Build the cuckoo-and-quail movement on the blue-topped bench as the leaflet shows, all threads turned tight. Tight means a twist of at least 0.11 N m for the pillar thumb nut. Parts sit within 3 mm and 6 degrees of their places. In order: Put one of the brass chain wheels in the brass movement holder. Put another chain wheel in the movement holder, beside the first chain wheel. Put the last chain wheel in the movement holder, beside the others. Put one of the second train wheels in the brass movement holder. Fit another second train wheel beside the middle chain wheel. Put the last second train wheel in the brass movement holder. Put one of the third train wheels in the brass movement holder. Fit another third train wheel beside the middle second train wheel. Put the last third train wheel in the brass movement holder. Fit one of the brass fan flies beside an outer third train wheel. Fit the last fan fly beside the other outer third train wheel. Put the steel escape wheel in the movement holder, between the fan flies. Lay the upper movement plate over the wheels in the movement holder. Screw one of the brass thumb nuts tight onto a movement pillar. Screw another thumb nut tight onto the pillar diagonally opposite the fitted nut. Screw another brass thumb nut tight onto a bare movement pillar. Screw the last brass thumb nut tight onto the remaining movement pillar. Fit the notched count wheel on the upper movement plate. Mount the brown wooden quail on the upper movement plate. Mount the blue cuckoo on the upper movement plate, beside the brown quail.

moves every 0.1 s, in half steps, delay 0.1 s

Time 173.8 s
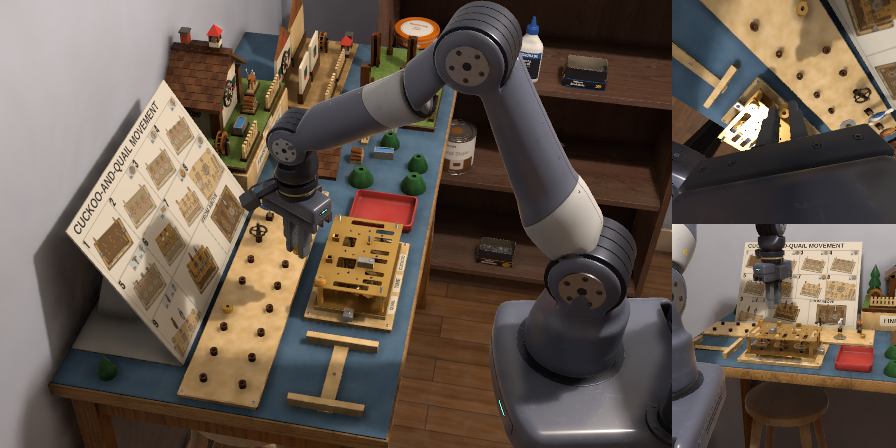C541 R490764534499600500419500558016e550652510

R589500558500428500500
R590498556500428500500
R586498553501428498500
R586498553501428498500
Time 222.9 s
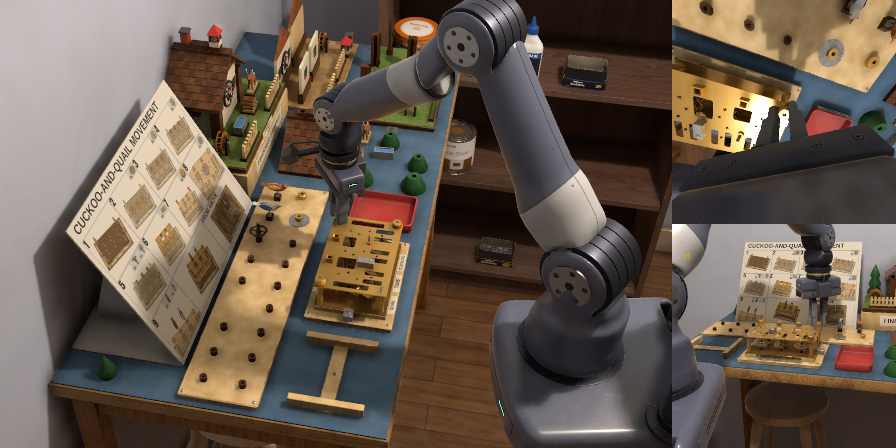C541 R504772565499600500459500591016e552657526

R505500497501622498500
R504500495500620500500
R504500495500622500500
R504500495498618499500
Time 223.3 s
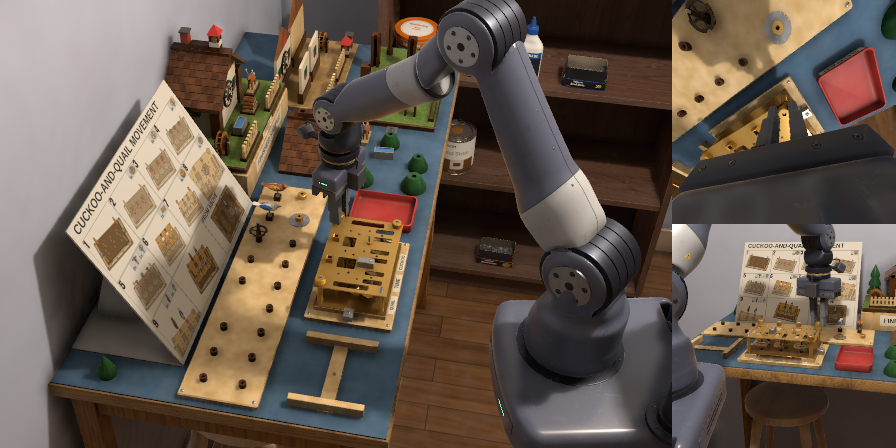C541 R504772565500600501547500588016e552657526

R504500495498618499500
R504500495500620500500
R502500494500618500504
R502500494500618500500
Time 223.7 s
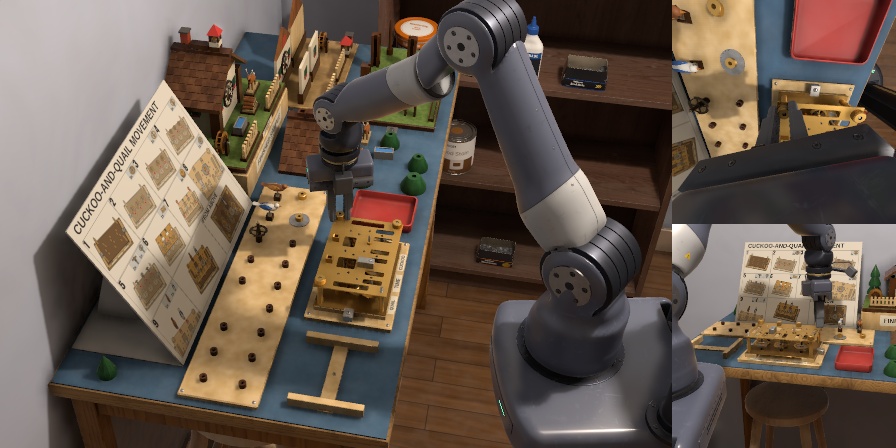C541 R504772565500600501600500506016e552657526

R502500494500620500500
R502500494500618500500
R500500494499618502500
R500500494499622502500
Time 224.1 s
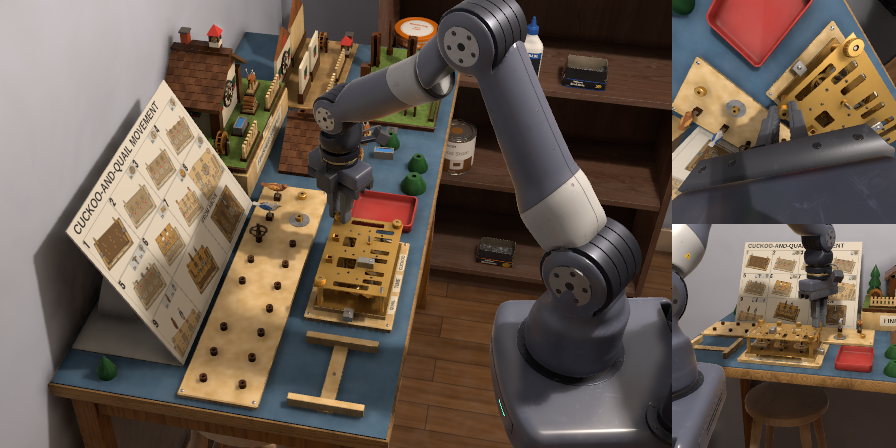C541 R505772565500600501569500427016e552657526

R499500496500622500500
R499500496500620500500
R499500496502610501500
R499500496500568500500
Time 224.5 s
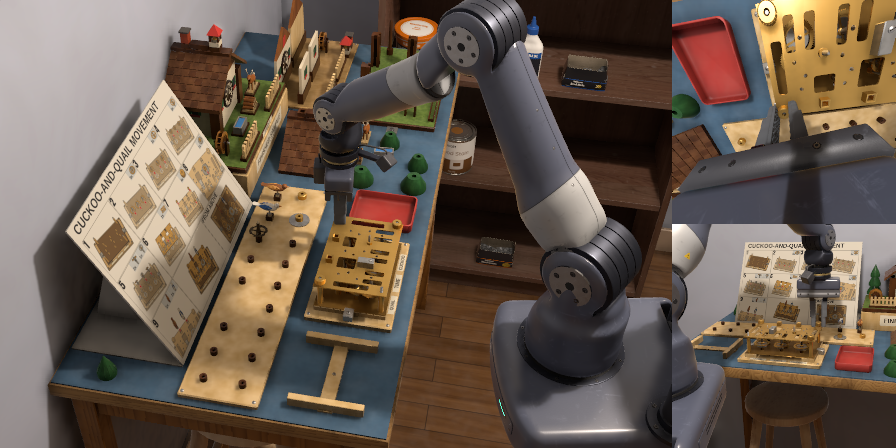C541 R505772565500600500484500401016e552657526

R499500498500524500500
hold
hold
R499498498499448502510
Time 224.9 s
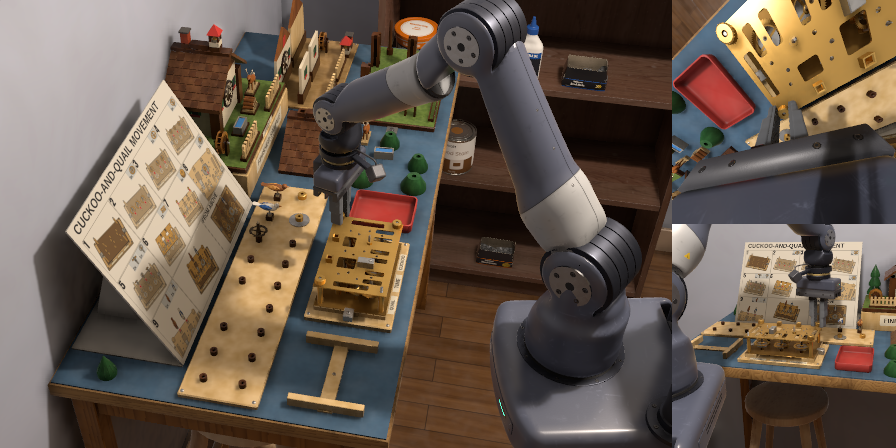C541 R505772565500600500455500411016e552657526

R499498498499398502505
R501500498500380500500
R502500499498380499500
R502500499498380499500
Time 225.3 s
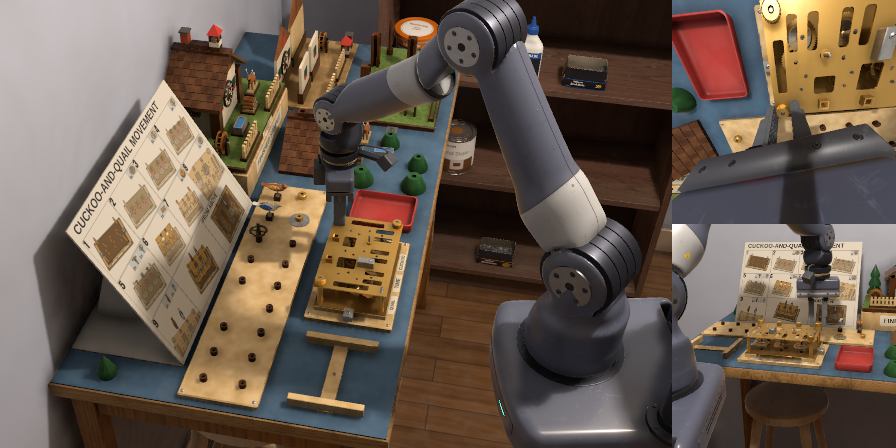C541 R504772564500600500512500401021e552657526

R500498500500382500500
R500498500500378500500
R500498500498380499500
R502500499498378499500
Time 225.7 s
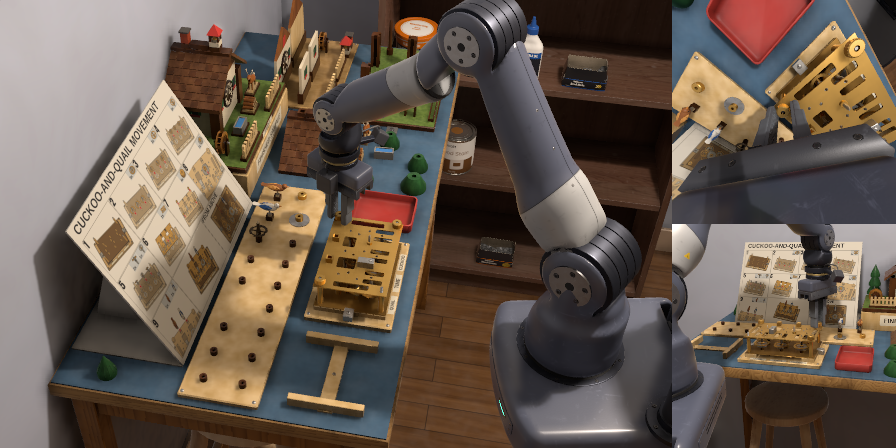C541 R504772564500600500585500447021e552657526

R502500499500380500500
R500500500500380500500
R500498500498382499500
R502498499498380499500
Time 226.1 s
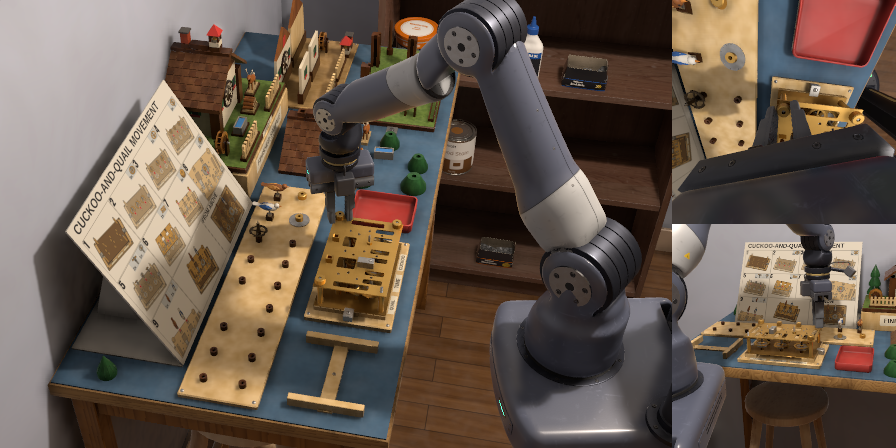C541 R504772564500600500594500534021e552657526

R502498499499378502500
R500500500500380500500
R500500500500382500500
R501500498498380499500
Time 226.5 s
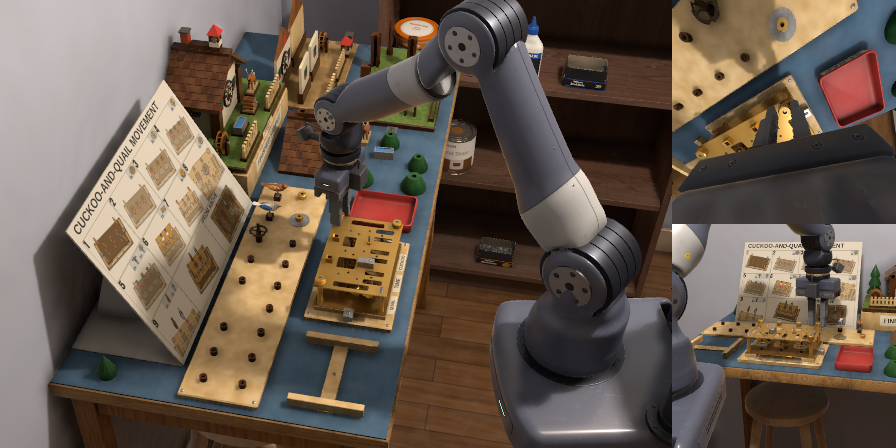C541 R504772564500600500542500591021e552657526

R502498499498380499500
R500498500500378500500
R500498500500380500500
R502500499500382500500
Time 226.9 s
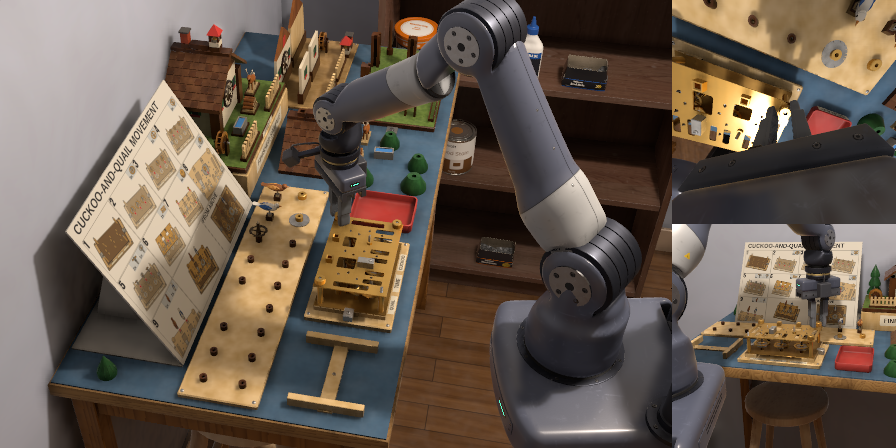C541 R504772564500600500455500589021e552657526

R502500501500382500500
R500498500498380499500
R500498500498380499500
R502500499500382500500
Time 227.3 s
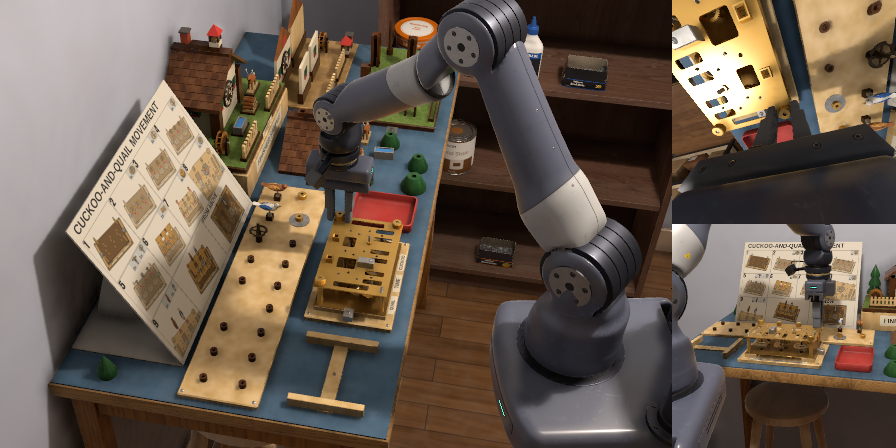C541 R504772564500600500400500509021e552657526

R502500499500388500500
R500500500500428500500
R500500500
hold
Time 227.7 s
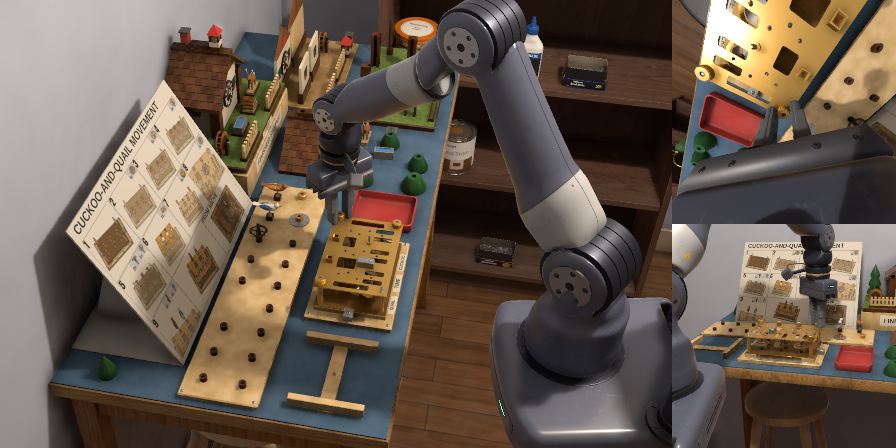C541 R504772564500600500419501442021e552657526

hold
R502498499500550500490
R502498501500600500500
R500498500500618500500
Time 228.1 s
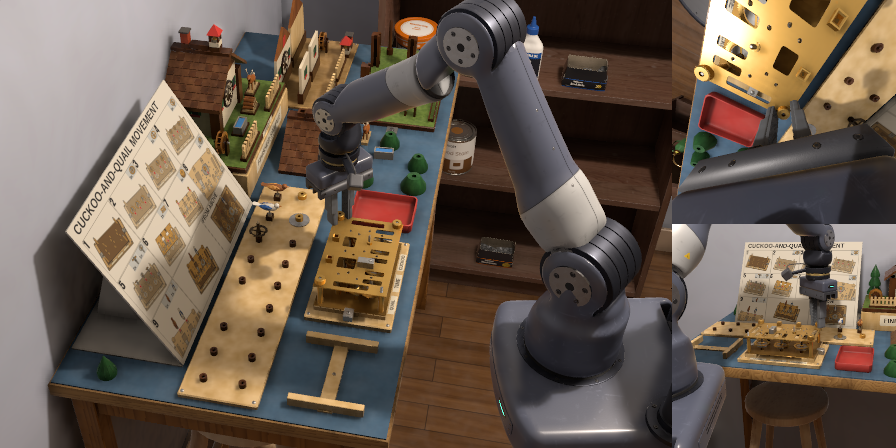C541 R504772564500600500413501450019e552657526

R500498500502618501500
R500498500502622501500
R502498501502620501493
R502498499500620500500
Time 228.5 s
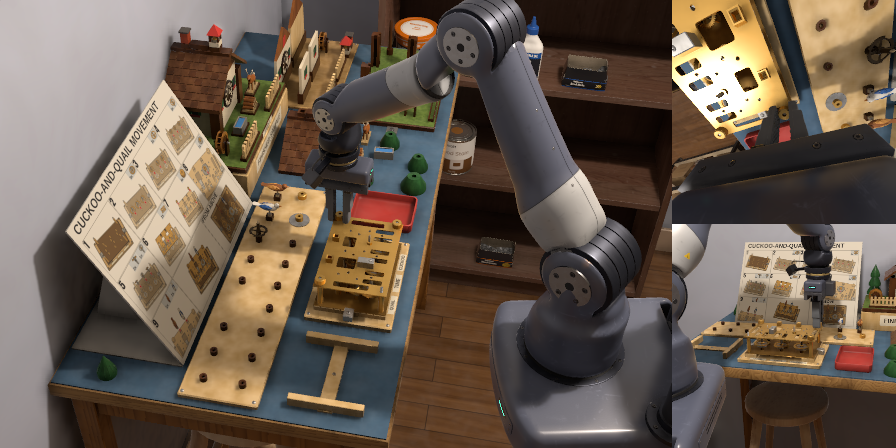C541 R504772564500600500407500536016e552657526

R504498499500620500500
R504498499500620500500
R505498497500622500500
R505498497501620498500
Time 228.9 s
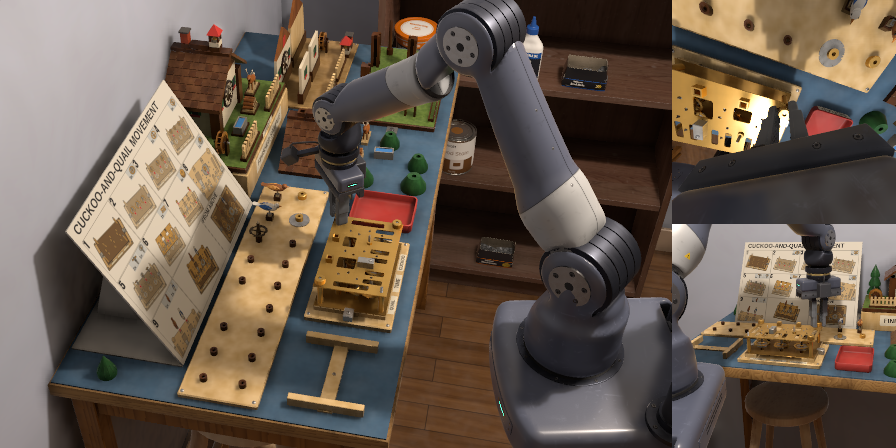C541 R504772565499600500470500595016e552657526

R505498497501618498500
R506498495501620498500
R506498495500622500500
R504498495500622500500
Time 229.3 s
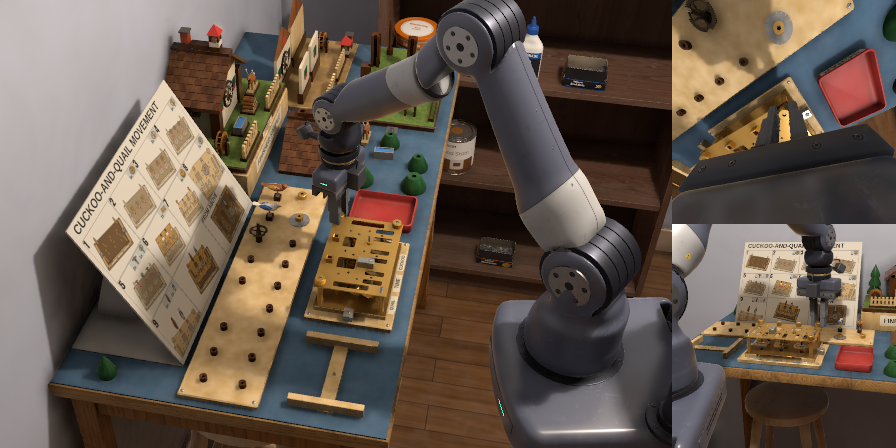C541 R504773565500600500556500583016e552657526

R504498493500620500500
R504498493500618500500
R502498492498620499500
R502498492498622499500
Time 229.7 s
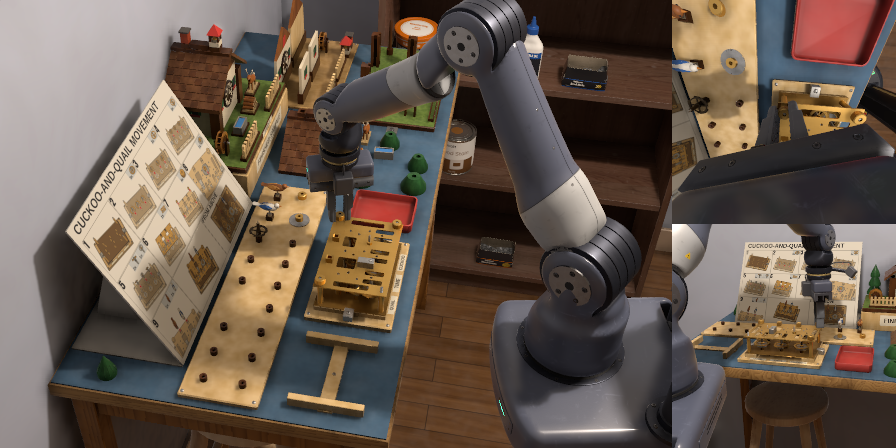C541 R504773565500600501598500519016e552657526

R502498492500622500500
R500498494500620500500
R500498494499618502500
R500498494499618502500
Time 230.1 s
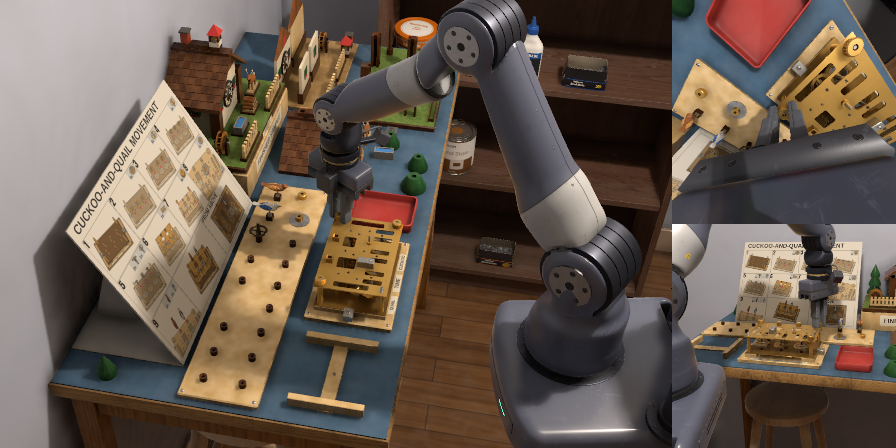C541 R505773565501600501567500426016e552657526

R499498496499620502500
R497498495500618500500
R497498495500614500500
R497498497502570501500
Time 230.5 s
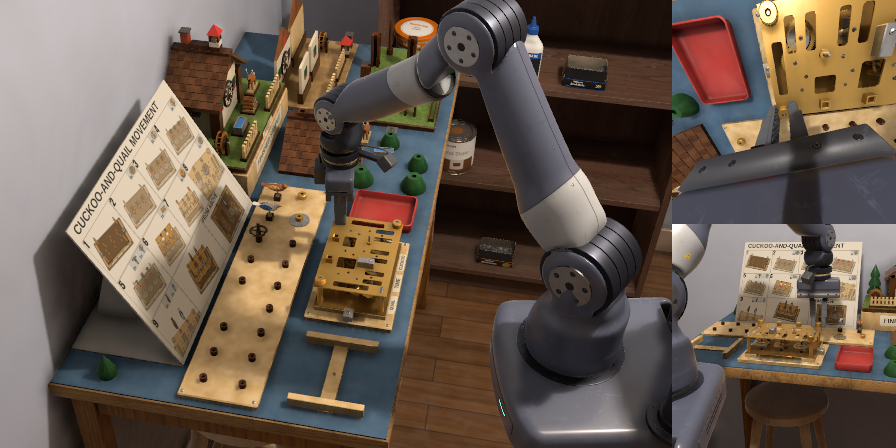C541 R505773565500600500485500401016e552657526

R499498498502524501500
hold
hold
R499498498499448502510
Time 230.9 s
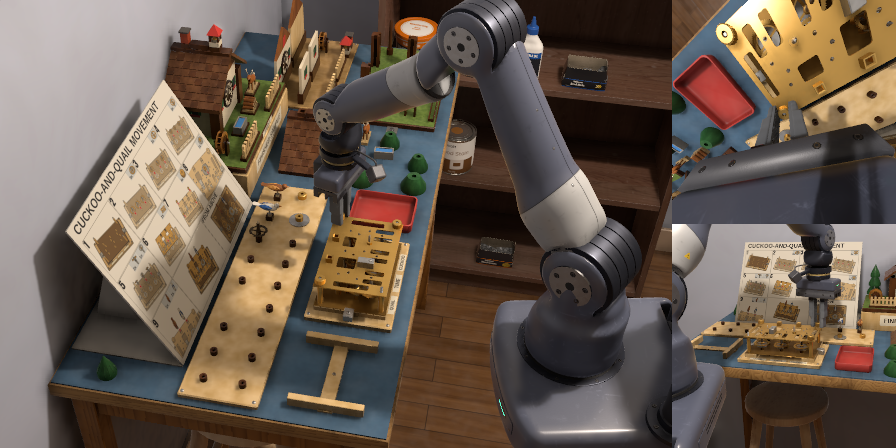C541 R505773565501600500455500411016e552657526

R499498498498398501505
R501500498498378499500
R500500500500378500500
R500500500500380500500
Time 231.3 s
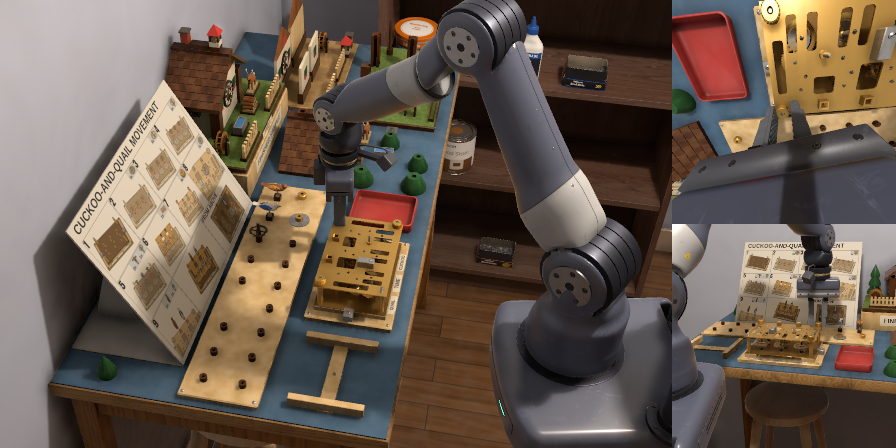C541 R504773564500600500512500401021e552657526

R502498499500378500500
R502498499498382499500
R500498500498382499500
R500500500498380499500
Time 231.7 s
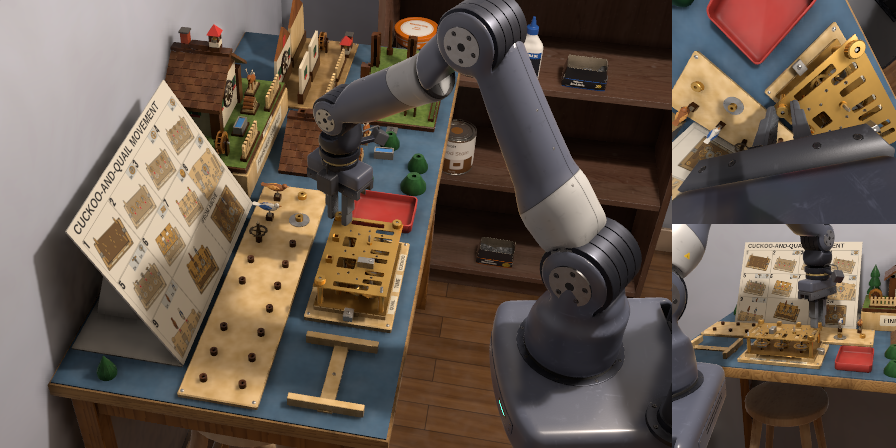C541 R504772564500600500585500448021e552657526

R501500498499382502500
R502500499499382502500
R502498501500380500500
R500498500498380499500
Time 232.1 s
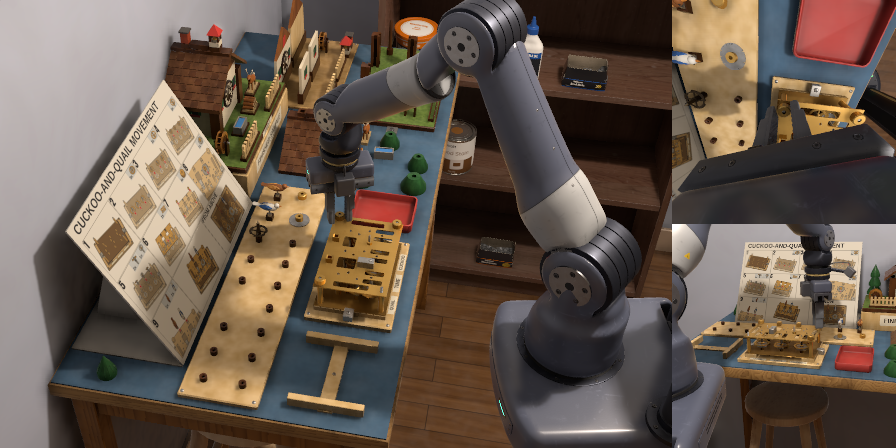C541 R504773564499600500597500523021e552657526

R501498498498380499500
R502500499500380500500
R502500501500382500500
R500498500500380500500
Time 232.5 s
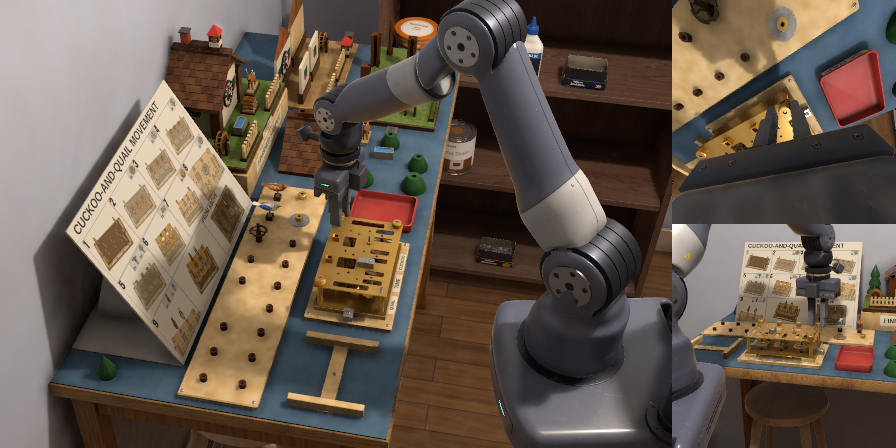C541 R504773564500600500532500595021e552657526

R500498500500378500500
R501500498500378500500
R502500499500382500500
R502500501498380499500
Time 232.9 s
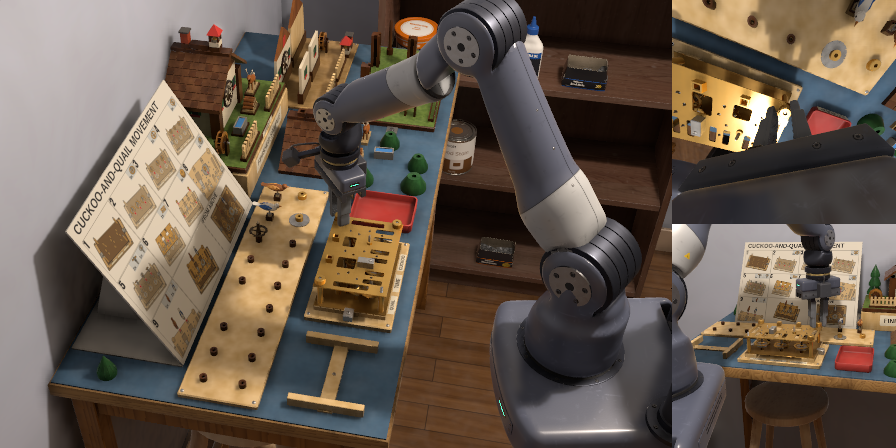C541 R504773564500600500446500584021e552657526

R502498501498382499500
R500498500500380500500
R501498498500378500500
R501500498500380500500
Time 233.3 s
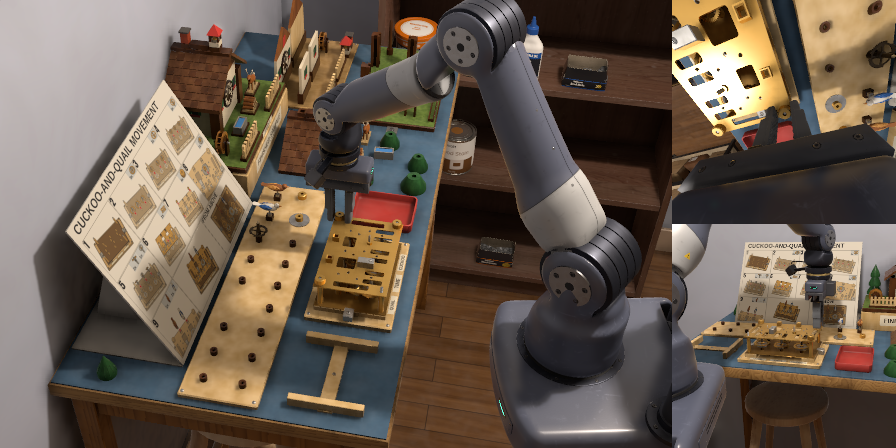C541 R504773565500600500402500521021e552657526

R502500501500390500500
R502498501500430500500
hold
R501500498500496500500
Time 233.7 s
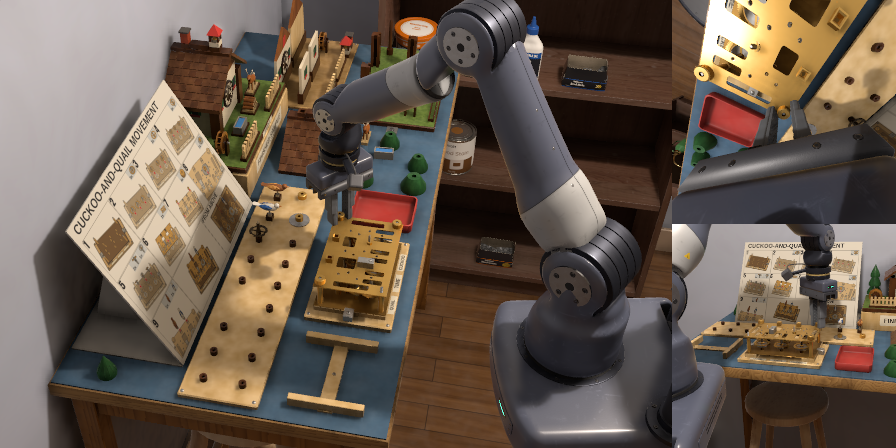C541 R504773565500600500418501442021e552657526

hold
R500500500500508500490
R502498501500550500500
R502498501500594500500
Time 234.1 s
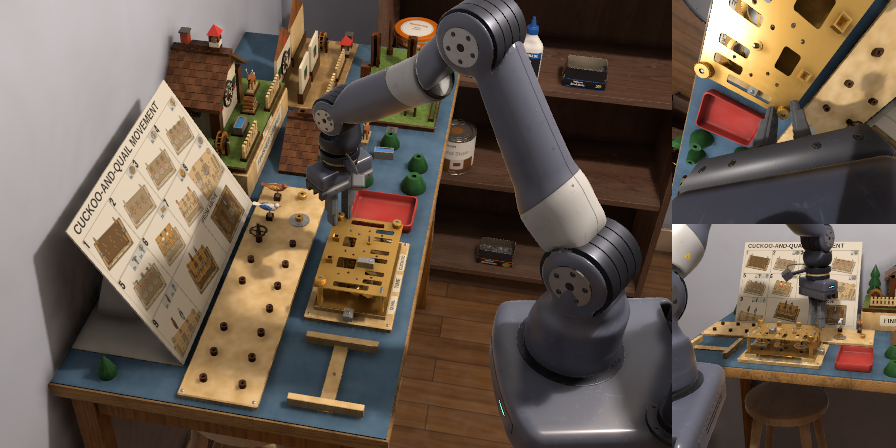C541 R504773564500600500420501440020e552657526

R501498498502614501500
R501498498502620501500
R501498498500622500494
R502498499500620500500
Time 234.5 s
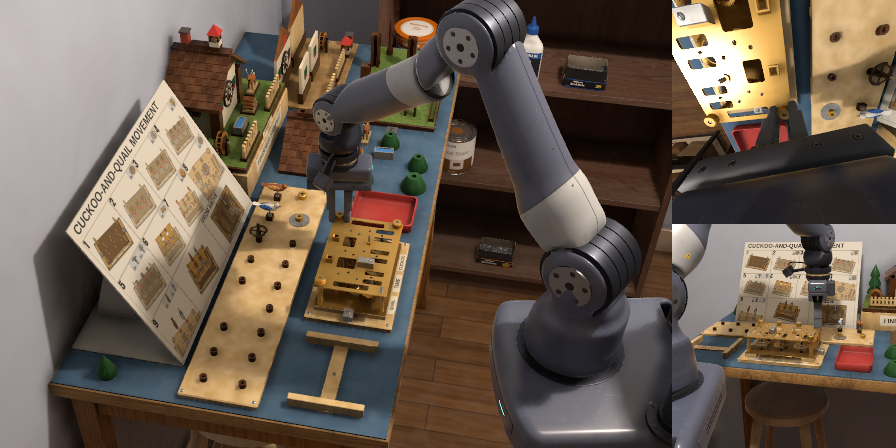C541 R504773565500600500401500514016e552657526

R502498499500620500500
R502498499502620501500
R502498499502622501500
R503498497500620500500
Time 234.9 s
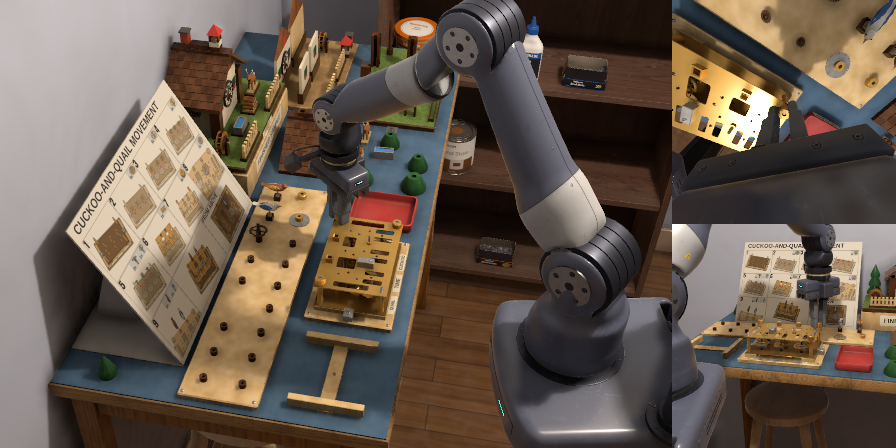C541 R504773565500600500449500586016e552657526

R503498497500622500500
R503498497500622500500
R504498495500620500500
R504498495500620500500
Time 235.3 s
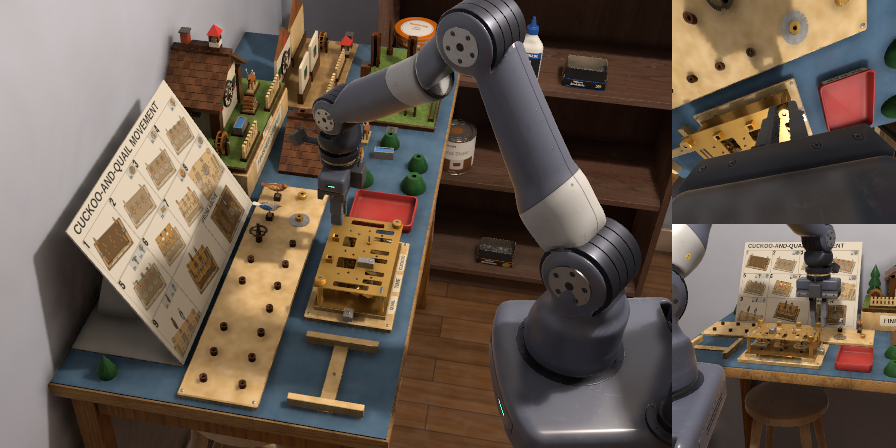C541 R504773565500600500536500593016e552657526

R504498495500618500500
R504498495500620500500
R504498495500620500500
R502498494500618500500
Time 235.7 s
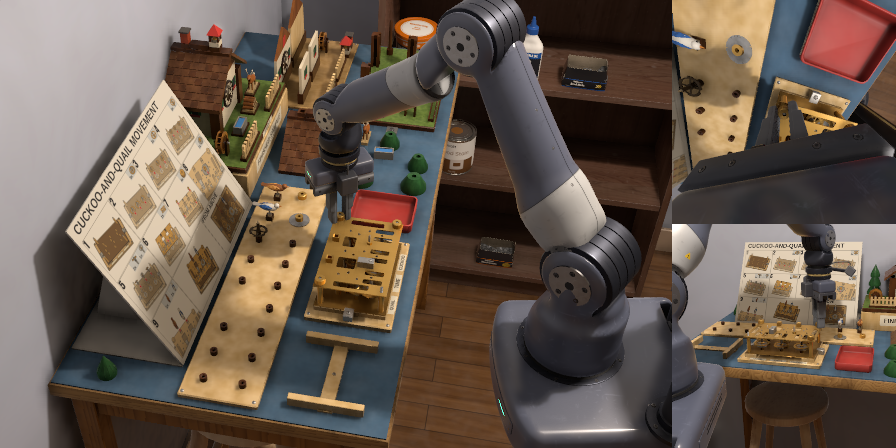C541 R504773565500600501596500529016e552657526

R502498494500620500500
R502498494499620502500
R500498494499622502500
R500498494500620500500
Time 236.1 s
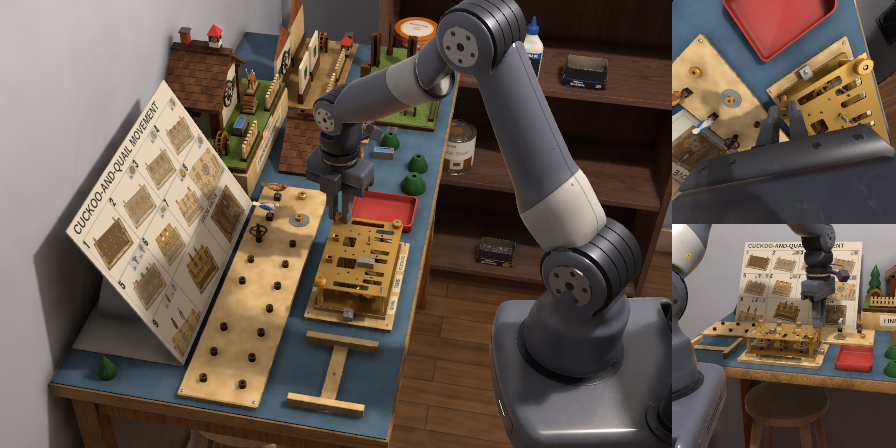C541 R505773565500600501583500444016e552657526

R500498494500620500500
R499498496500620500500
R499498496499618502500
R499498496501612502500
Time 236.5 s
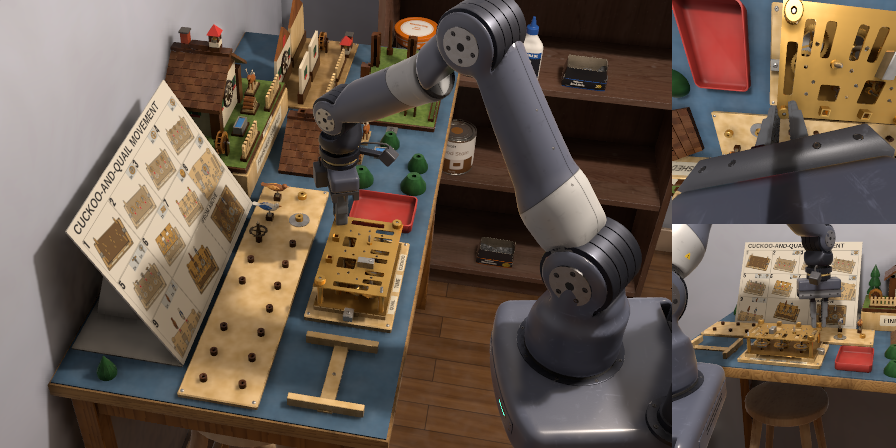C541 R505773565501600500518500402016e552657526

R499498496502570501500
R499498498500526500500
hold
hold
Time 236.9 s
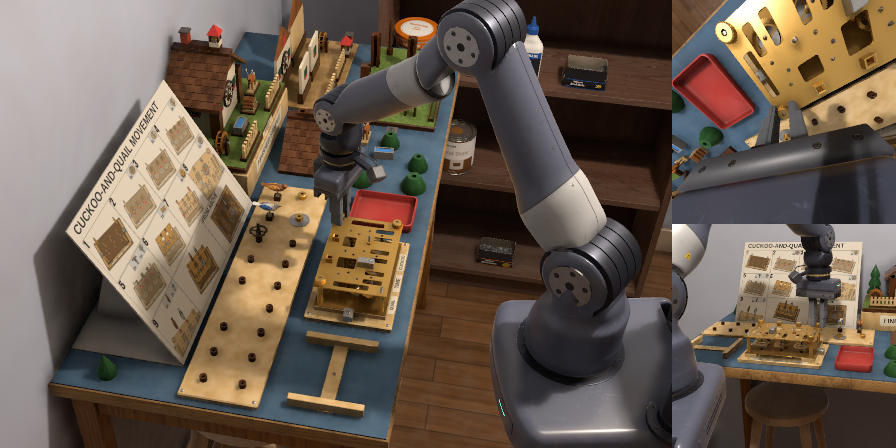C541 R505773565500600500455500411016e552657526

R499498498500450500510
R499498498498400499505
R499498498498380499500
R501500498498378501500
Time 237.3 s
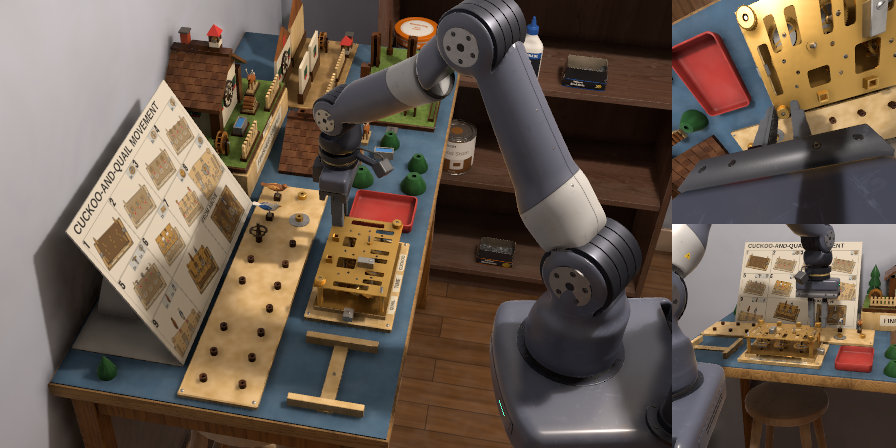C541 R504773564500600500489500401025e552657526

R502500499499380502500
R502498501500382500500
R502498501500382500500
R501500498498380499500
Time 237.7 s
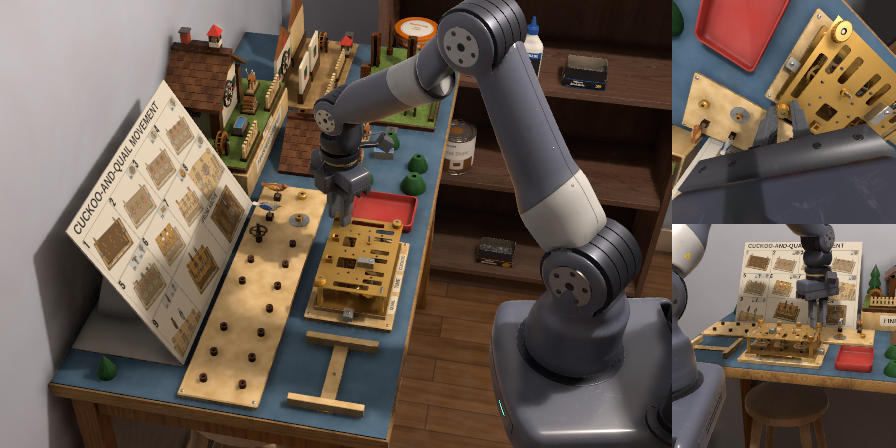C541 R504773564500600500571500430021e552657526

R501500498498380499500
R500500500500380500500
R502498501500380500500
R502498499498378499500
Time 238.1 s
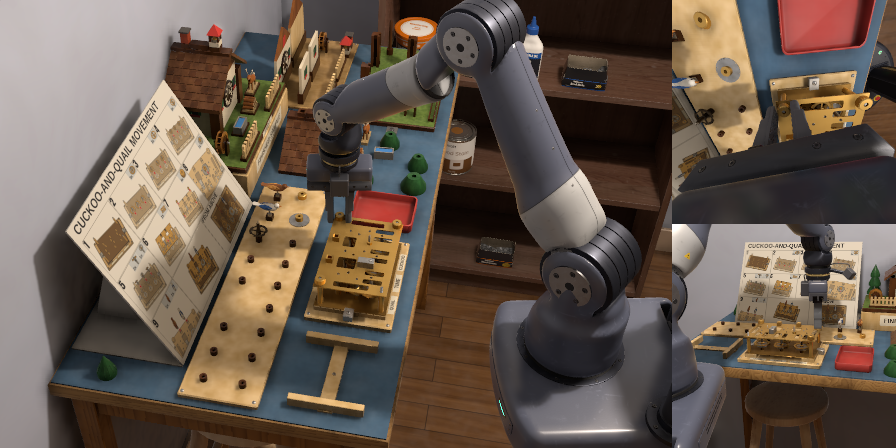C541 R504773564500600500599500512021e552657526

R502498499498382499500
R500500500500380500500
R500500500500382500500
R501500498498380499500
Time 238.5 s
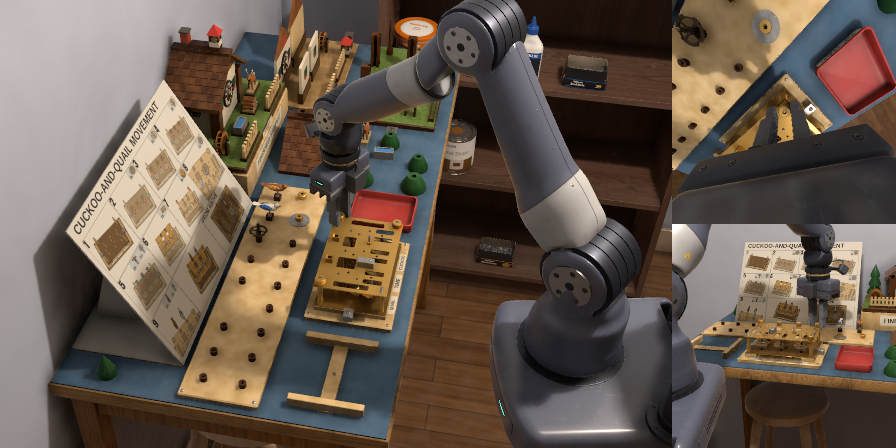C541 R505773564500600500561500579021e552657526

R502498501498382499500
R502498501500382500500
R501498498500382500500
R501500498500380500500
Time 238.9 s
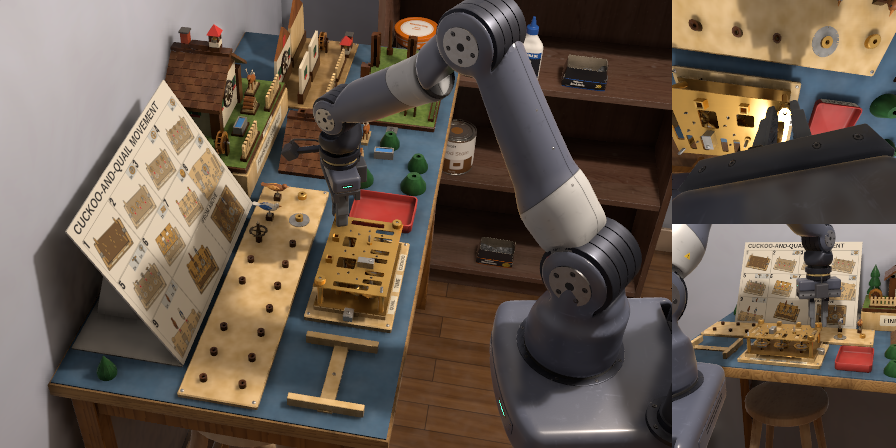C541 R504773565500600500477500597021e552657526

R500500500498380499500
R502500501498380499500
R502498501499378502500
R502498499499378502500
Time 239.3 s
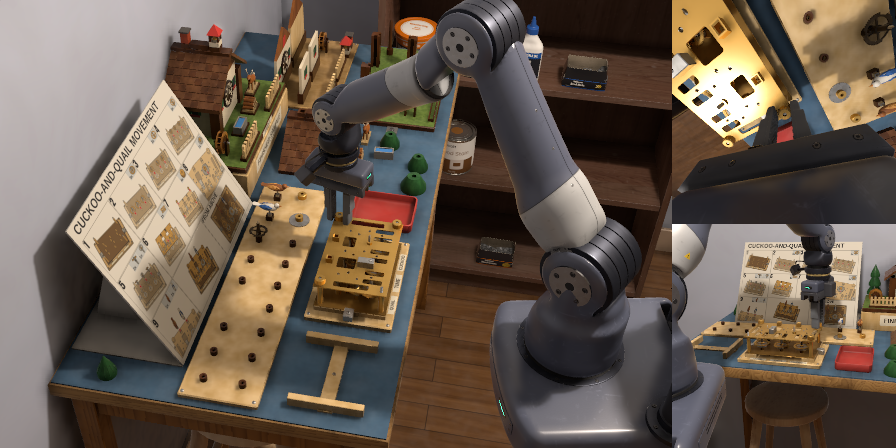C541 R504773564501600500405501532021e552657526

R501498498500382500500
R500500500500390500500
R500500500500430500500
hold
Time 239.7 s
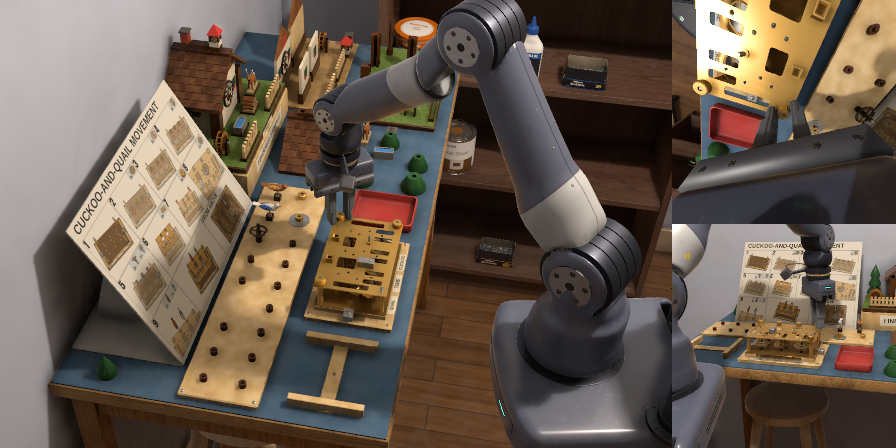C541 R504773564500600500414500448021e552657526

R502498499500496500500
hold
hold
R500500500500550500480
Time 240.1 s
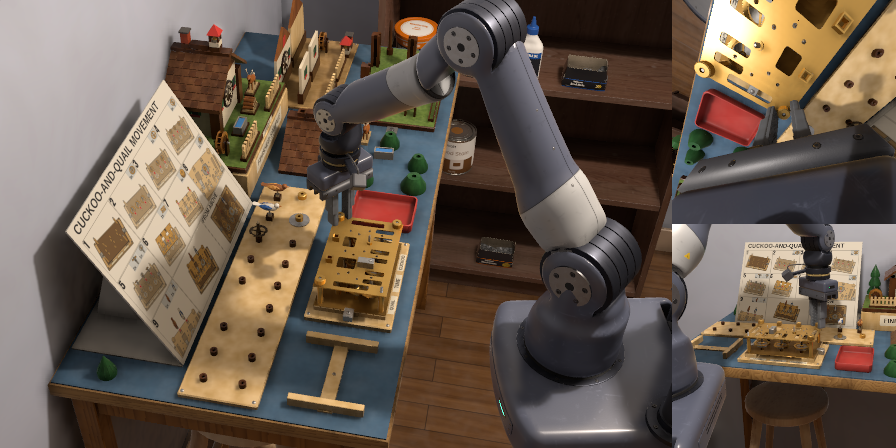C541 R505773564500600500421500438021e552657526

R500500500500600500500
R500498500500620500500
R501498498500620500500
R502500499502618501500
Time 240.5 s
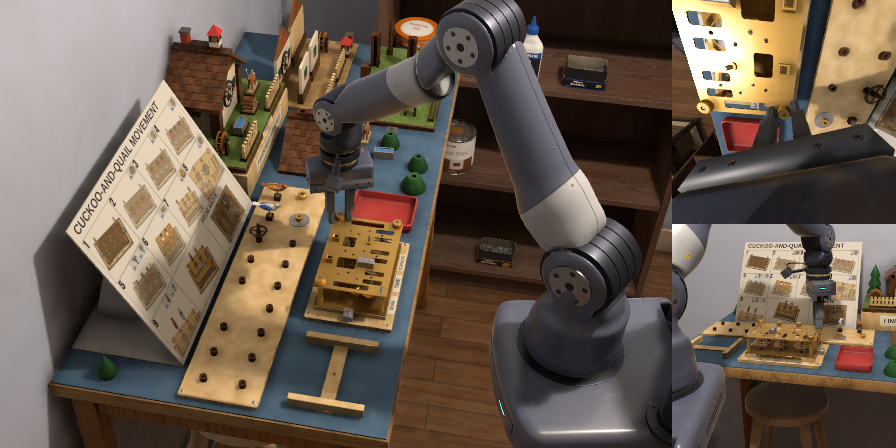C541 R504773565500600500400500493021e552657526

R502500501502620501500
R502500499500620500500
R504500499500620500500
R504500499500622500500
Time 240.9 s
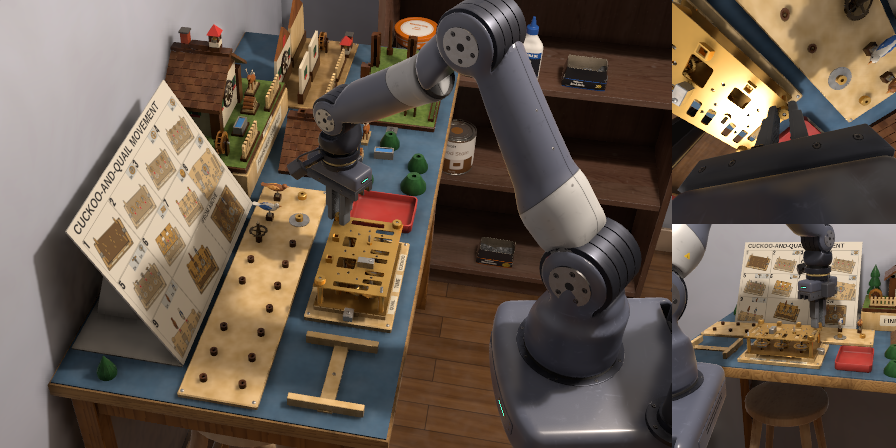C541 R504773565500600500431500573016e552657526

R505500497500620500500
R505500497501622498500
R505500497501622498500
R506500495500618500500
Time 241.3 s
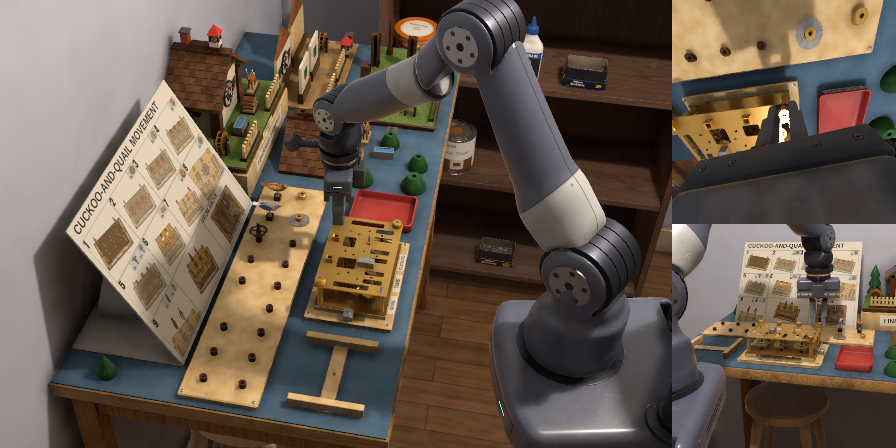C541 R504773565500600500515500599016e552657526

R506500495500618500500
R504500495500622500500
R504500493498622499500
R504500493500620500500
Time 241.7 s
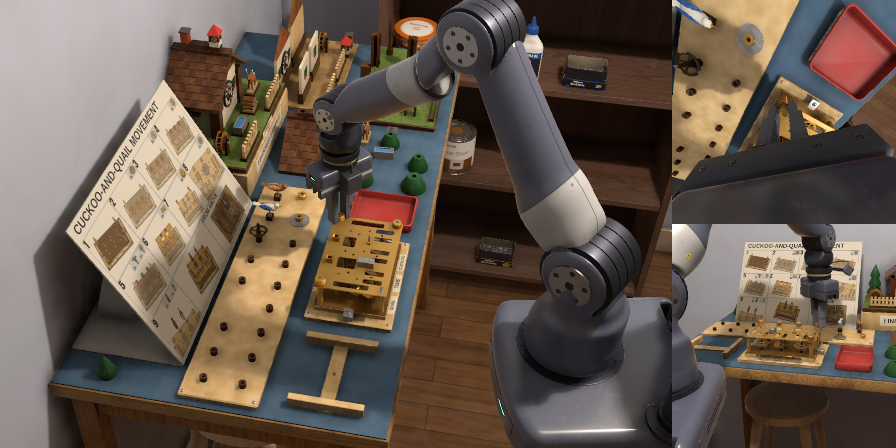C541 R504773565500600501586500550016e552657526

R502500494500620500500
R501500496500622500500
R501500496500620500500
R502500499500620500500
